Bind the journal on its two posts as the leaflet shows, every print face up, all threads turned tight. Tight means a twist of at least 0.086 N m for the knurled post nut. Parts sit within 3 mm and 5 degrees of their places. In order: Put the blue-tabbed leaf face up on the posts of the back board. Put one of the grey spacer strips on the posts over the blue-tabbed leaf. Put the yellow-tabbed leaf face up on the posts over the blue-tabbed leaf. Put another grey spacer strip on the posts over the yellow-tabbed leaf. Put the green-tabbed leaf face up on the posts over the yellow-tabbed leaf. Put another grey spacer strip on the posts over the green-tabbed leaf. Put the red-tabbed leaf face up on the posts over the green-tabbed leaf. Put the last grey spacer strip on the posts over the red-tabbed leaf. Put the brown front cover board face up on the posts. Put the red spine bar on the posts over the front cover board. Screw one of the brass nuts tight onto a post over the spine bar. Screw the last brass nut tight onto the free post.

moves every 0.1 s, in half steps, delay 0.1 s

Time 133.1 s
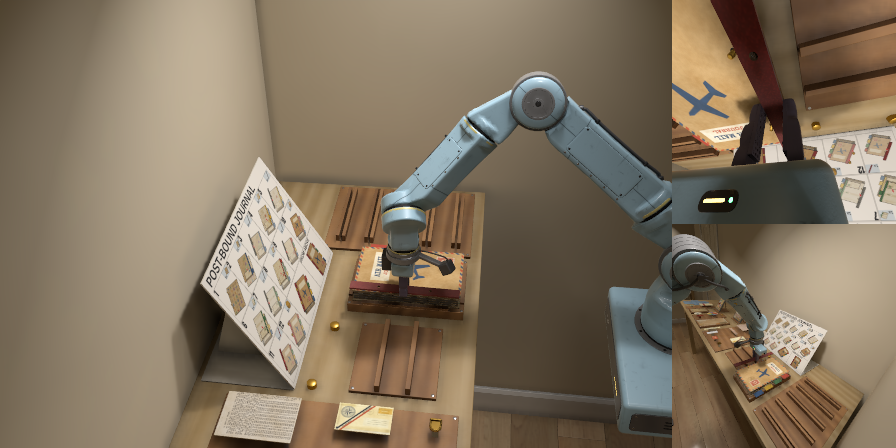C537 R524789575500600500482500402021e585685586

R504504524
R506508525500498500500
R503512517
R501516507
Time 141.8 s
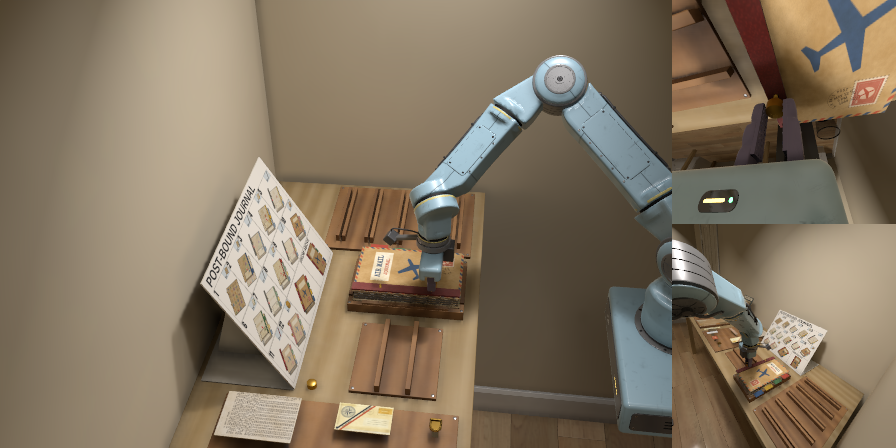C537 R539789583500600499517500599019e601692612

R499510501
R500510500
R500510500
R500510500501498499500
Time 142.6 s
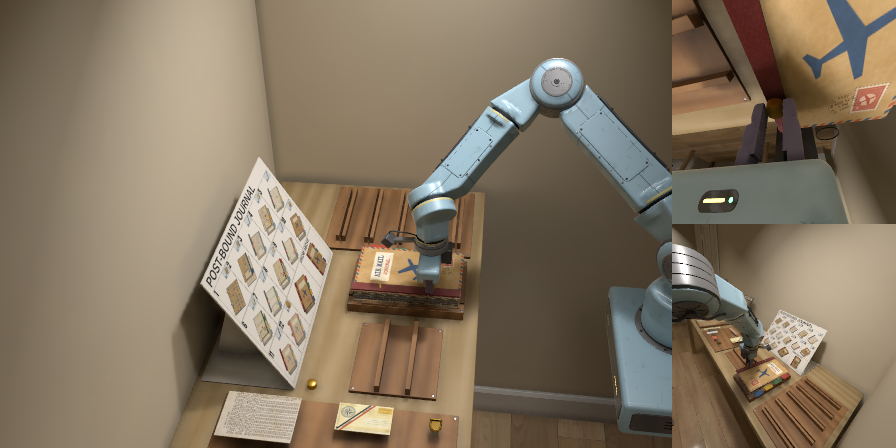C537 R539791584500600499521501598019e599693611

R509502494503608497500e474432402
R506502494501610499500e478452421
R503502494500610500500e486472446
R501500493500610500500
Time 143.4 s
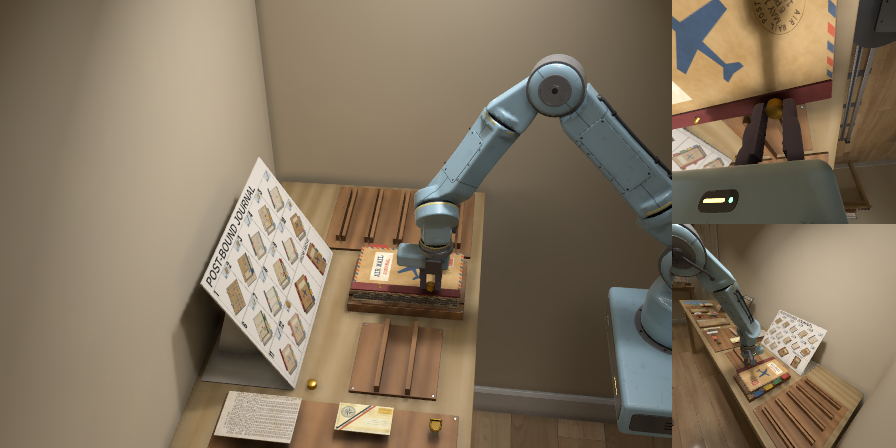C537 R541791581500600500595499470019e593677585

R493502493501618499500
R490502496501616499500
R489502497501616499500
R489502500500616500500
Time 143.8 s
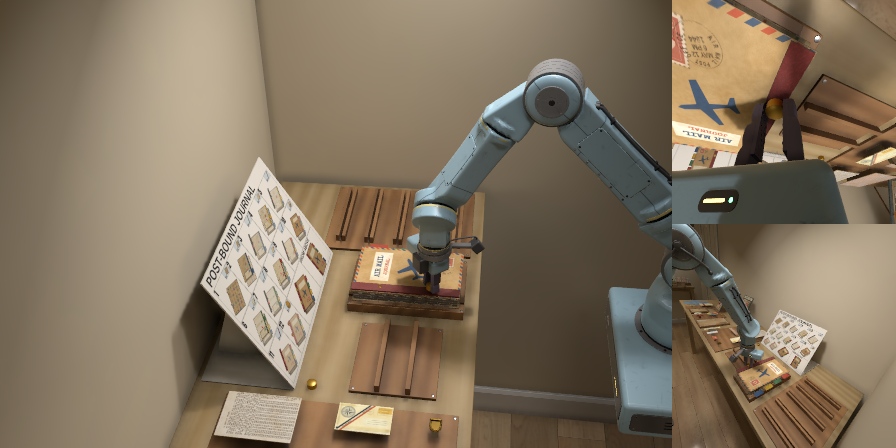C537 R540791579500600500536500407019e589675575

R487502501500616500500
R487502504501618499500
R489504506501616499500
R490504507500616500500
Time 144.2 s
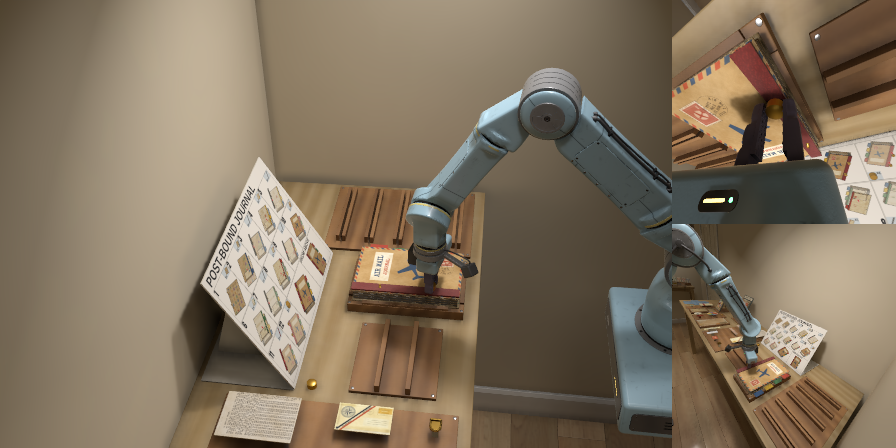C537 R538790579501600500450500413019e586675566

R491504508500616500500
R493504510501616499500
R494504511501618499500
R497504511501618501500
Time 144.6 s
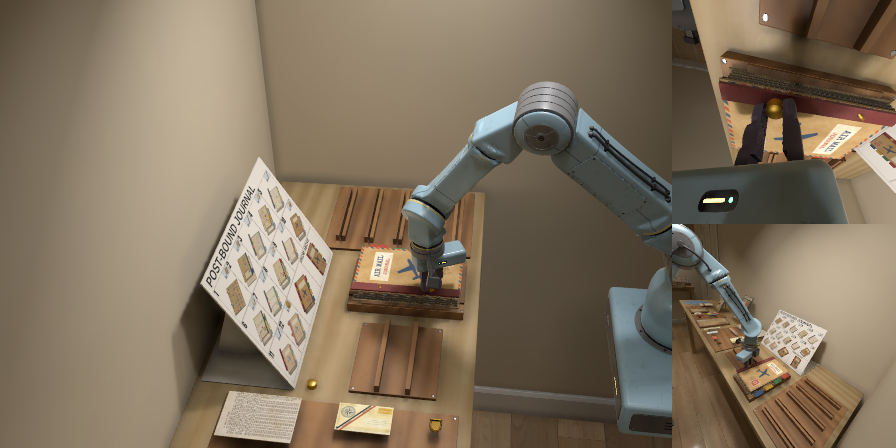C537 R536790580501600500401501484019e582677556

R500504511501616501500
R503504511500616500500
R503504511500618500500e483516463
R506504509501618499500
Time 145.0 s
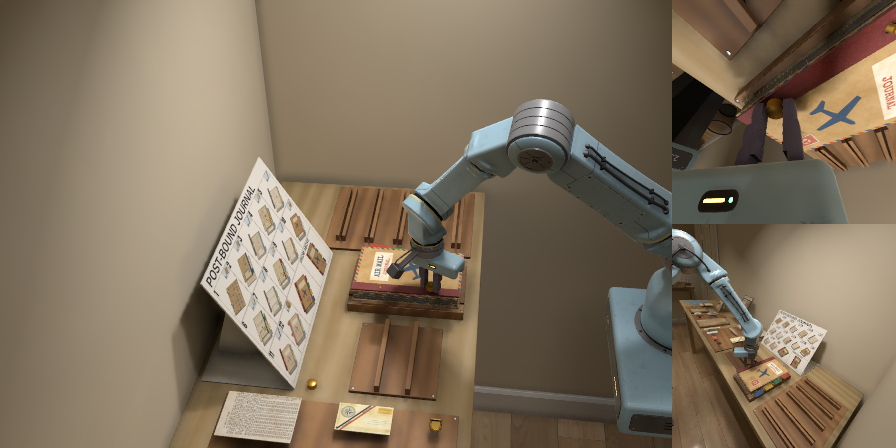C537 R537790582500600499425501567019e578680547

R507504507501618499500
R507504504501618501500
R507504504501618501500
R508504503501616499500
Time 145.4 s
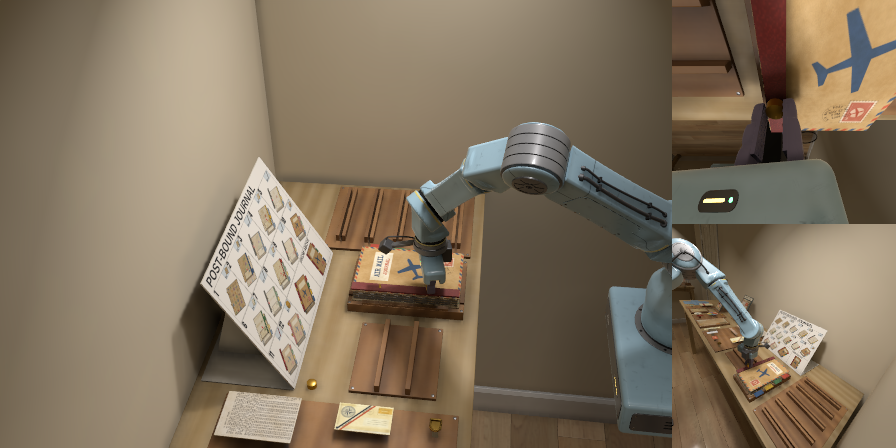C537 R539790583500600499506501600019e575684537

R507504499501616499500
R506504497503618500500
R506504497501592501500
R501504499501544501500
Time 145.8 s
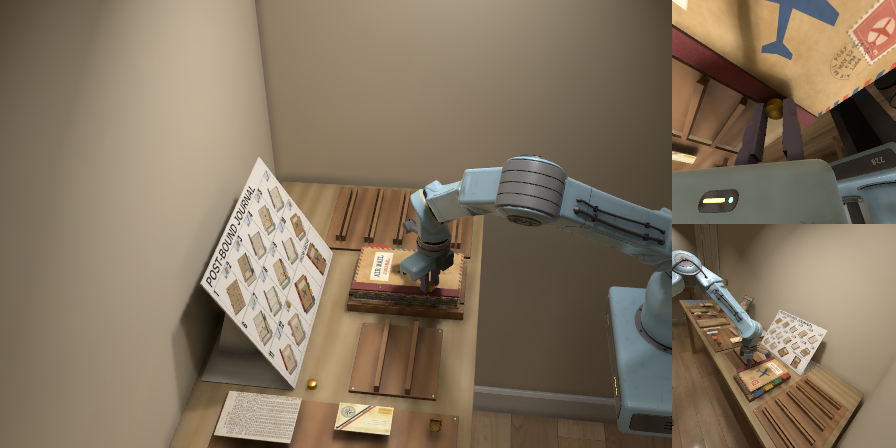C537 R540790583500600500580500560019e571692526

hold
hold
R501504499499498499512
hold
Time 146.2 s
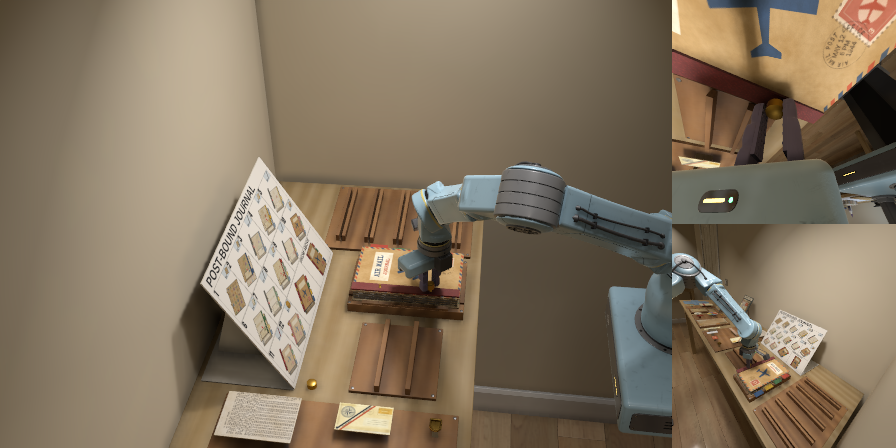C537 R540790583500600500586500551019e571694523

hold
hold
R501500501500492500500
R499498507500450500500
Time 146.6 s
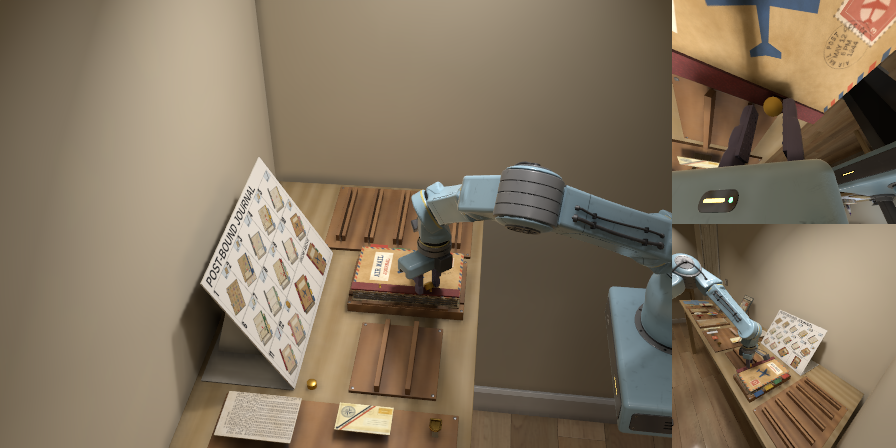C537 R540791583500600500585500552031e571694523

R497498511500406500500
R493498510500388500500
R489498506500384500500
R487500501500384500500e517468557
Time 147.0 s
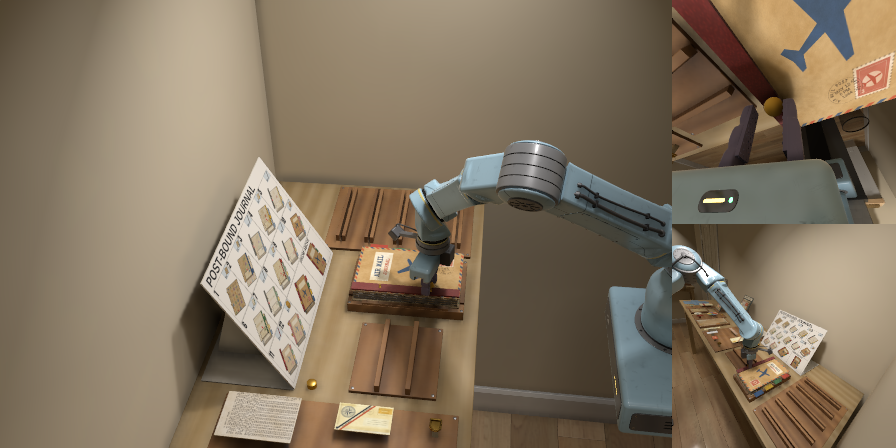C537 R539790584500600500532500595031e573688531

R487500499500384500500
R487498496500384500500
R487500493500384500500
R492500491499384499500
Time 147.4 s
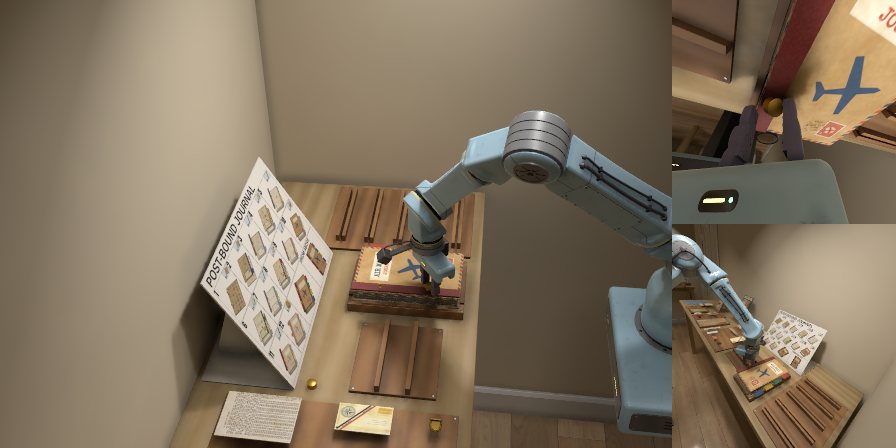C537 R536790584500600501447500585031e576682542

R493500490499382499500
R496500487499384501500
R497500486499384501500
R501500487500382500500
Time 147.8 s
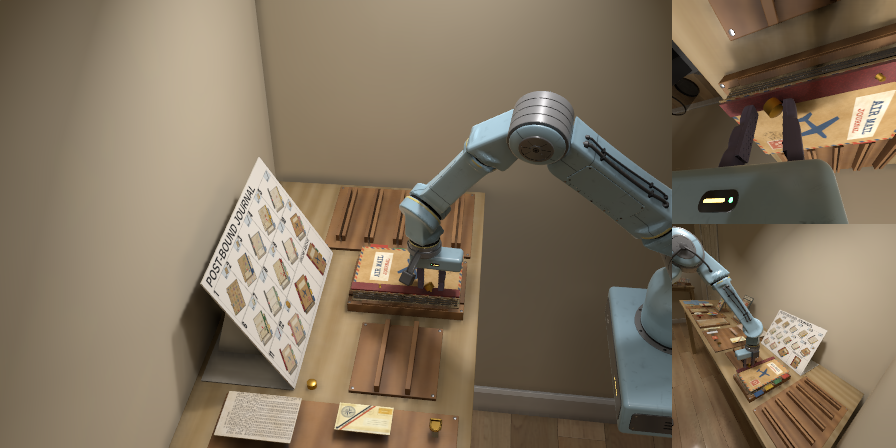C537 R535791582500600500401500511031e579679552

R504500487500384500500
R507500487500384500500
R510500490500384500500
R511500492500384500500
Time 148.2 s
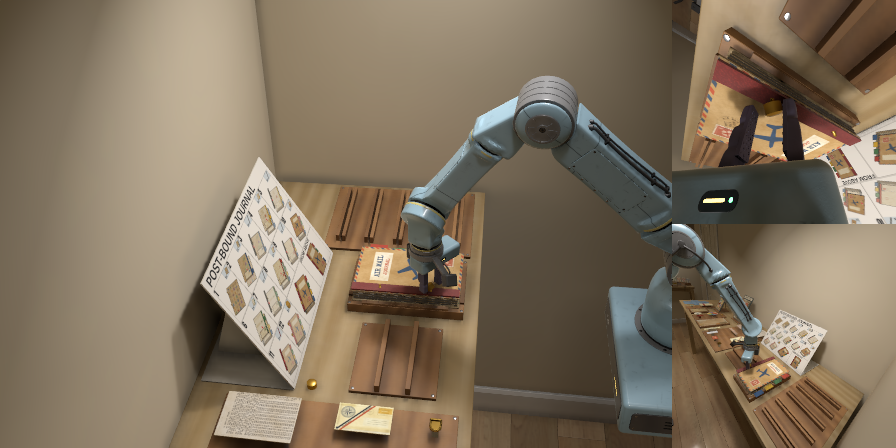C537 R536791579501600500438500422031e584676563

R511500494499384501500
R513500499499384501500
R516500501500386500500
R514500503501384501500
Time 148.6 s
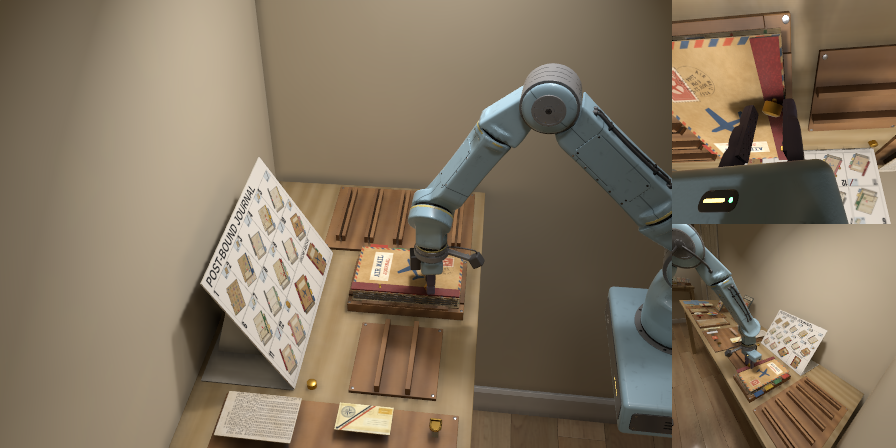C537 R539791578500600500511500401031e587675570

R511500506499384501500
R508500509500384500500
R506502511500384500500
R506500511499384501500
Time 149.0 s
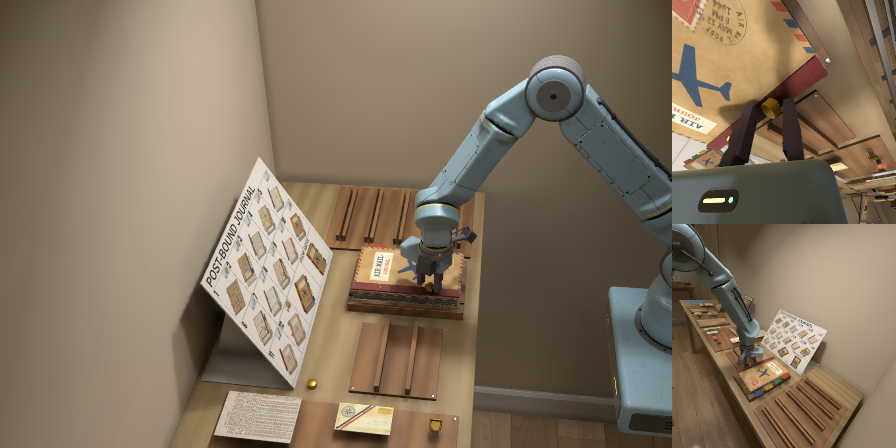C537 R541791580501600500590499456031e591676582

R503500514499390501500
R500500511499392501500
R496500510499392501500
R494500511500394503500
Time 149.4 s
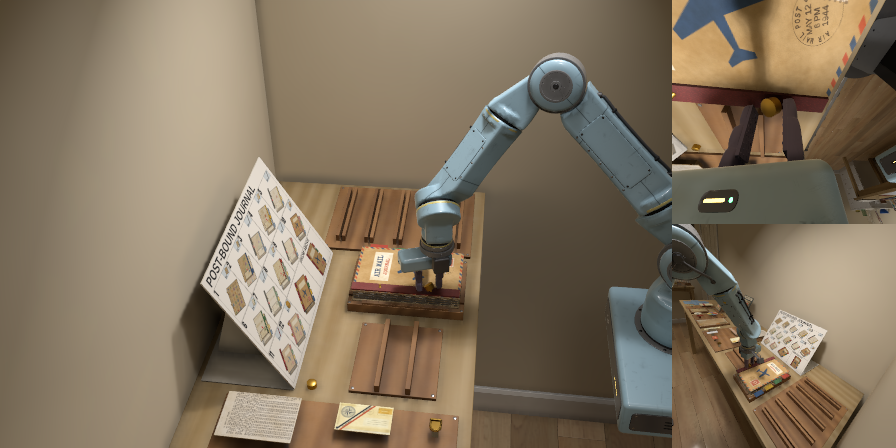C537 R541791582501600500596500527031e594678590

R494502508500394500500e512528552
R491502506500392500500e518550578
R489500503499390501500e522570593
R490498501499412501469e518564575
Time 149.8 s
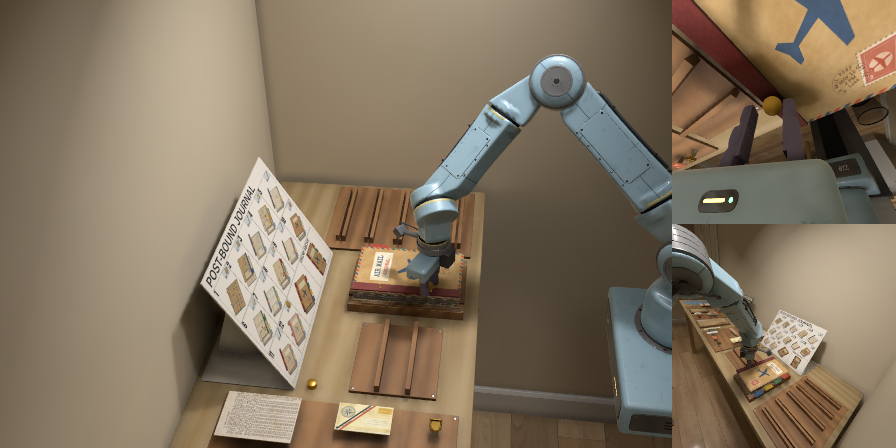C537 R540791584501600500545500589031e597685602

R494500500500456500500e508536537
R499500499500488500500
hold
hold
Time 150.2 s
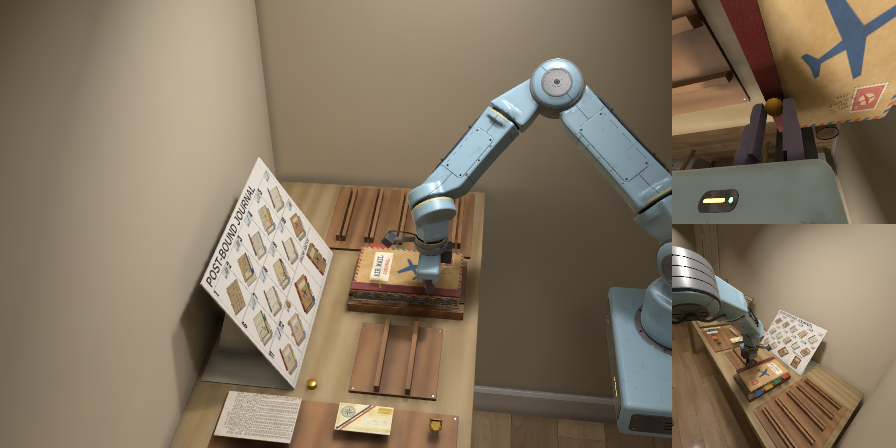C537 R539791584500600500516500599020e600694612

hold
hold
hold
R504502499501546499500e487464459
R507502496501594499500e476430416
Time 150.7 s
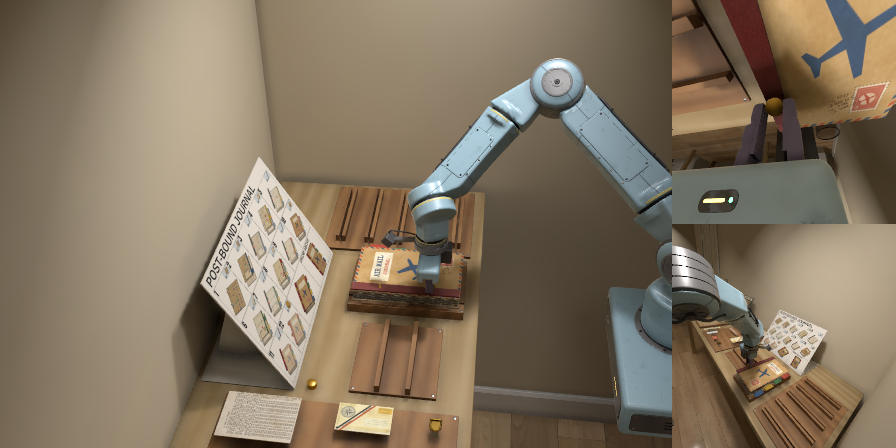C537 R539791584500600499521501598019e599691609

R507502493501608499500e472430401
R506502494500608500500e479452422
R503502494500610500500
R501502493501612499500
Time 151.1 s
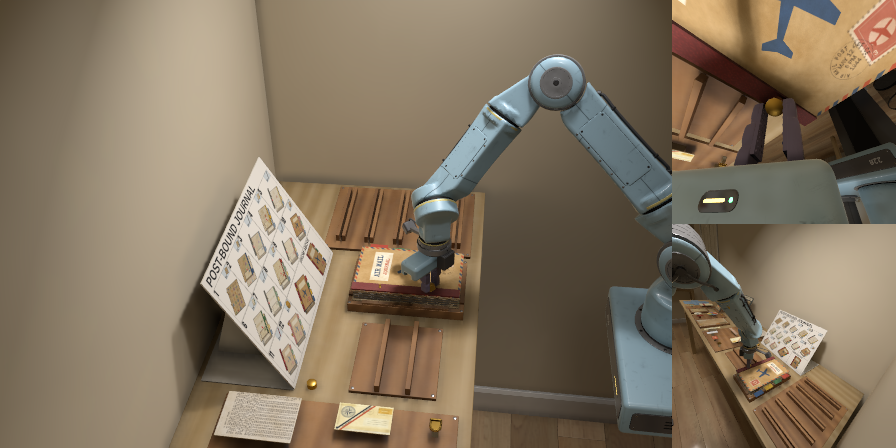C537 R540791583500600500580500560019e595681595

R499502493501610499500
R497502492501612499500
R493502493501612499500
R490502493501614501500
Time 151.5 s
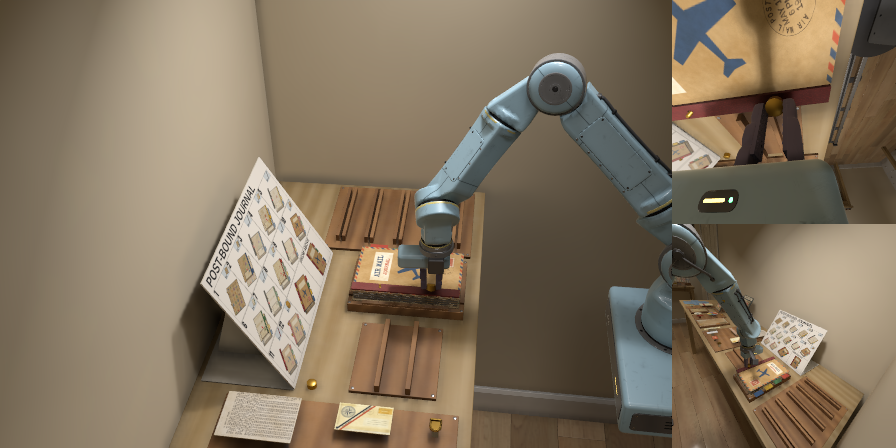C537 R541790581501600500595499470019e592676583

R489502494501618501500
R487502496501618501500
R486504500501616499500
R486504503501616499500
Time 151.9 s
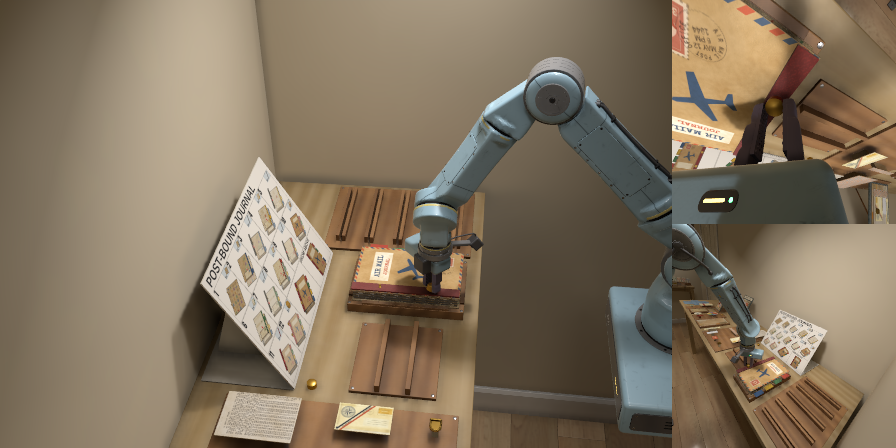C537 R540790579501600500537499407019e588675573

R486504503501618501500
R486504506501616501500
R489504508501616499500
R489504511501618499500
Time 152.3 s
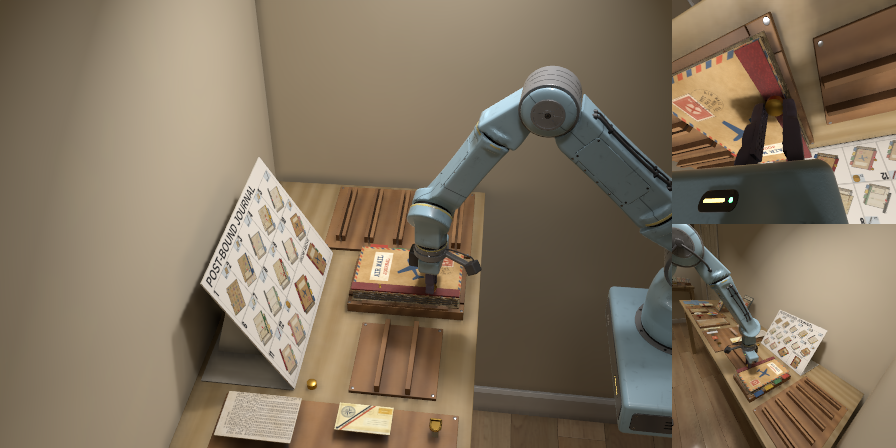C537 R538790579500600499461499408019e585675566

R491502511503618500500
R491502511503618500500
R494502511500616500500
R497502511500616500500
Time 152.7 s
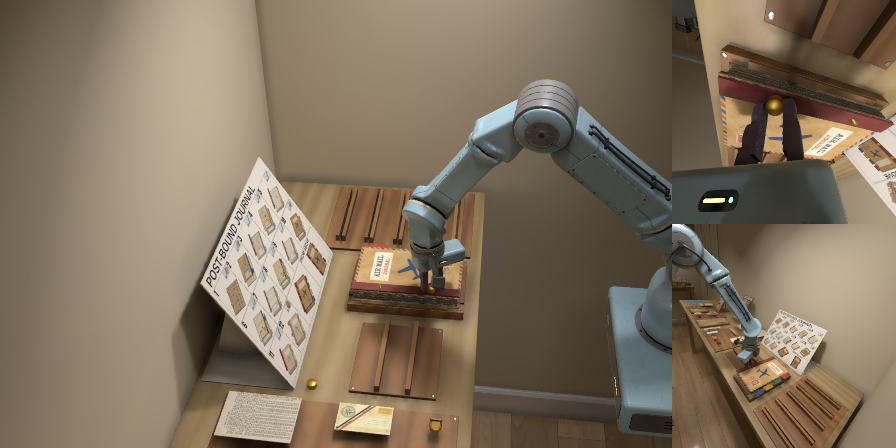C537 R536790580501600500403501474019e582677556

R500504511500616500500
R501504513501616499500
R503504511501618499500
R503504508503616500500
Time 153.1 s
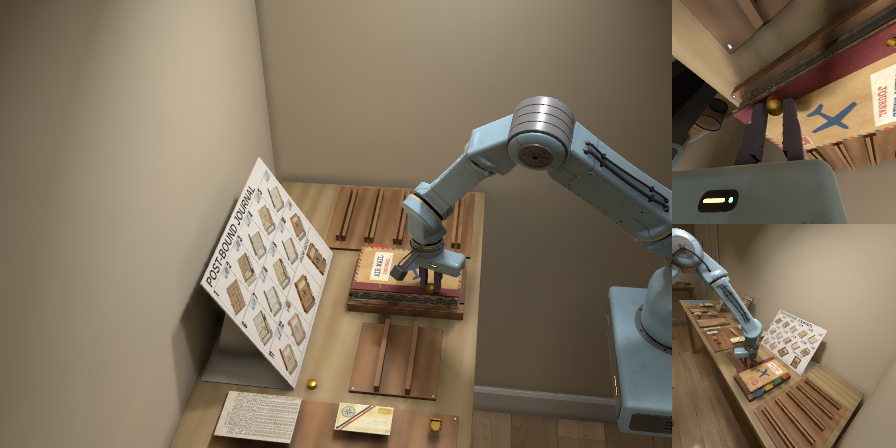C537 R537790582501600499419501558019e578680547

R504504507501618501500e486520458
R506504506501616501500e487522459
R504504504503616500500e486528452
R504504501503618500500
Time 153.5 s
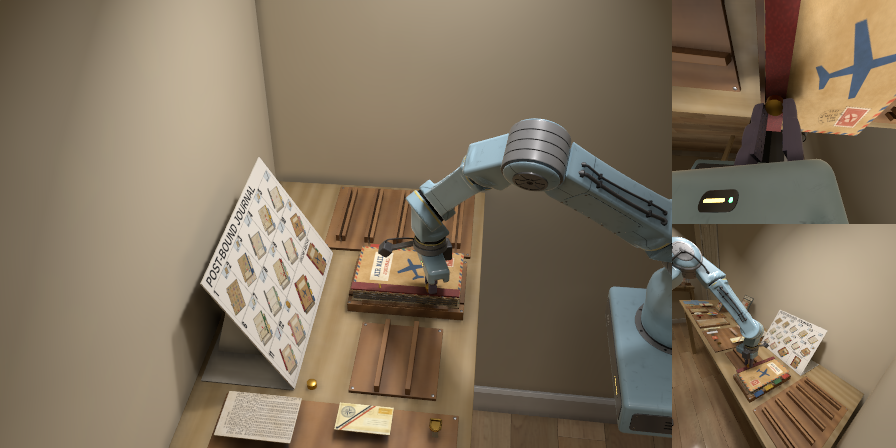C537 R539790583501600499494501600019e575684538

R503504500501620501500
R503504500501618501500
R500504500503592500500
R499504501503544500500
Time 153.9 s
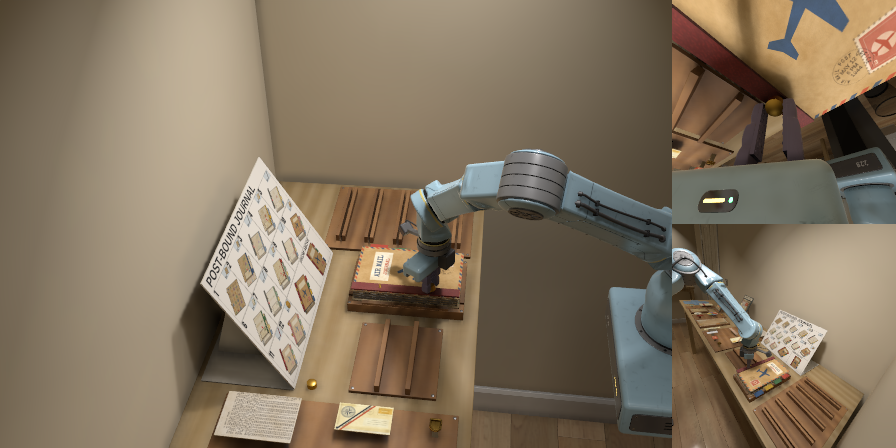C537 R540790583500600499574500567019e572691526

hold
hold
R496504504501500501511
hold
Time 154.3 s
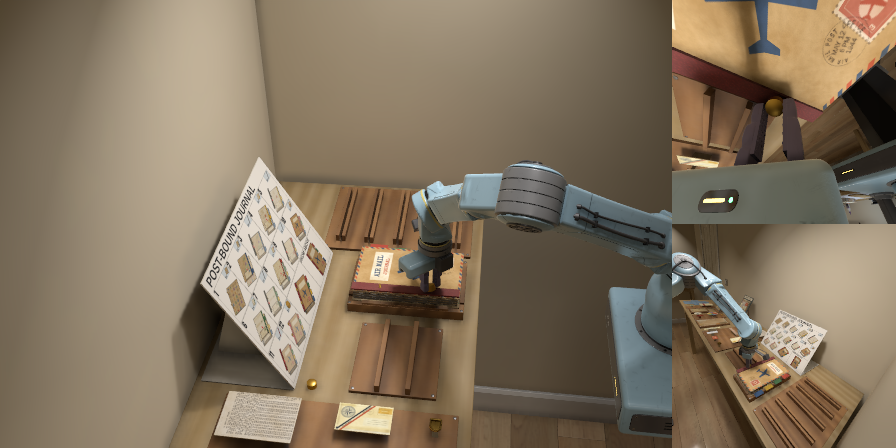C537 R541790582501600500586500551019e571693523

hold
hold
R500500500500492500500
R500500503499450499500
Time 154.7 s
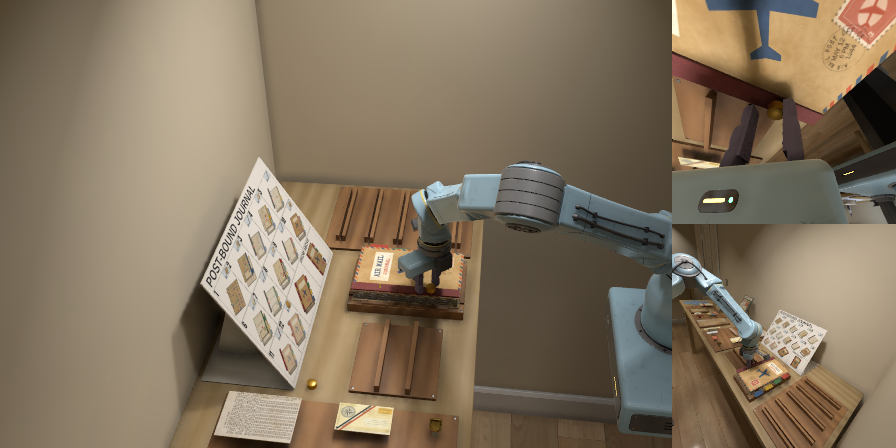C537 R540791583500600500586500551030e571694524

R501500507500406500500
R497500508500386500500
R490500504500384500500
R484500501500382500500
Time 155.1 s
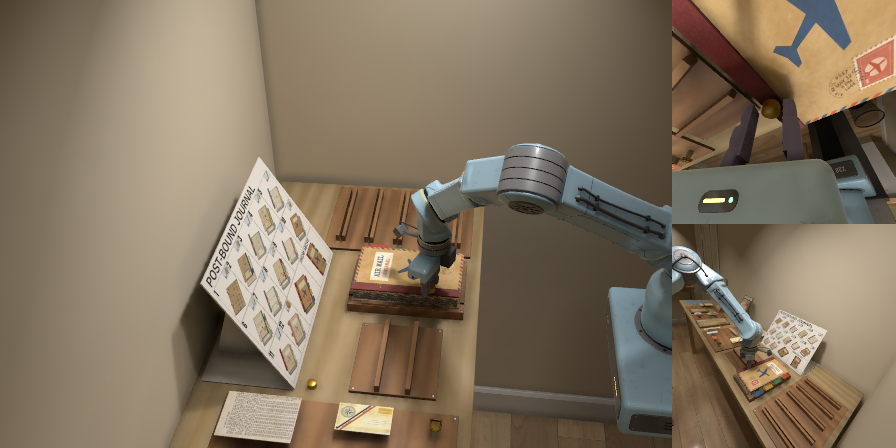C537 R540791584500600500543500590030e573688531

R487500499500382500500
R489500497500384500500
R489500494500384500500
R490500490499384499500
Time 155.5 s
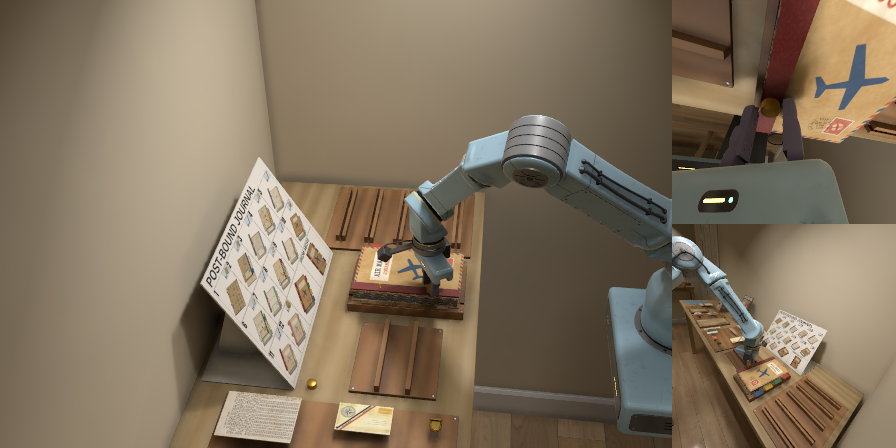C537 R537791584500600500456500590030e576682542

R493500487499384499500
R496500487500384500500
R499500487500384500500
R501502487500384500500
